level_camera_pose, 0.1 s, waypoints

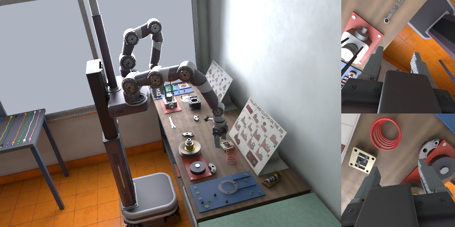R 176 1041 1308, 4 100 -2, -52 0 -85, 78. L -198 969 1834, 1 100 0, -74 1 -67, 57. Base. Camera 1188, -6 53 85, 99 11 0
R544760577504600498448500415078 L451742708501600500426501433057 B500500500

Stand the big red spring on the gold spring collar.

R551761574506600497458500409078 L450742709
